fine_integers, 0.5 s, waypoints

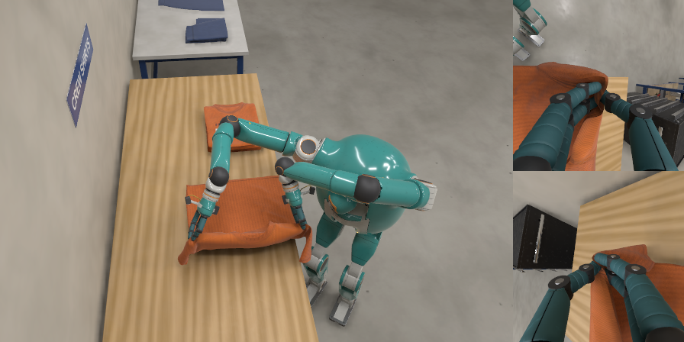R 624 -397 1033, 71 0 -70, -54 -64 -55, 0, tips 0 -4 145, 12 3 147, -12 4 147. L 367 -91 1037, 22 52 -83, 67 53 51, 0, tips 0 6 145, 12 -4 147, -12 -2 147. Base. Camera 1344 272 2375, -60 -35 -72, -53 85 3
62395,-39742,103275,-23812,11095,-9956,0,0,-353,14528,1152,251,14689,-1151,370,14679,36701,-9142,103726,-12024,-27475,-9223,0,0,620,14487,1152,-402,14725,-1152,-230,14689,0,0,0

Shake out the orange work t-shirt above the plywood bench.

64756,-37629,99302,-24117,11307,-10014,0,0,2513,12586,1152,-2045,13309,-1151,-2032,13313,38972,-6865,99840,-11576,-26849,-8263,0,0,-2153,12670,1151,2023,13312,-1151,2054,13301,-9,-10,0
